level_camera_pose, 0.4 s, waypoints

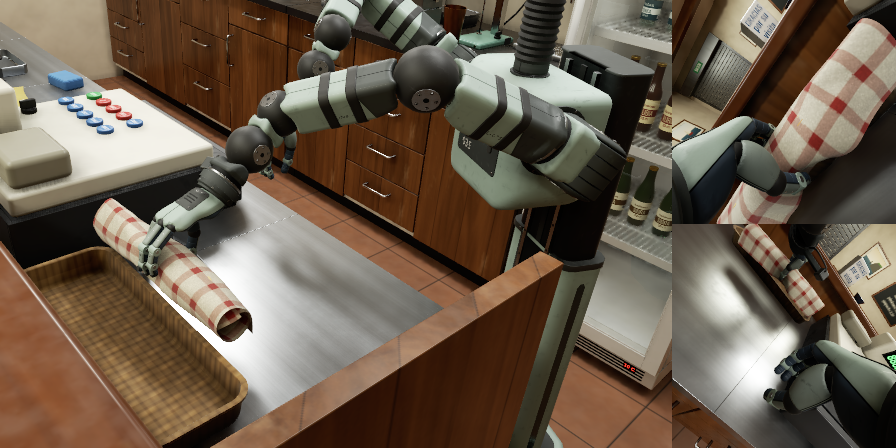R -77 529 1081, 1 100 -1, -76 0 -66, 22, tips 13 22 104, 18 56 106, 3 57 105, -10 57 102. L -209 533 766, -17 96 -20, 70 27 67, 56, tips 14 -11 104, 17 -81 107, 3 -79 105, -11 -78 102. Base. Camera 632, 3 51 86, 100 -7 0
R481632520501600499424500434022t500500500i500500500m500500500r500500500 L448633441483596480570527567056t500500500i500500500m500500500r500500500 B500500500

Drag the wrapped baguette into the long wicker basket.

L438633426480595475567532567041t500486498i500504501m500507500r500502500
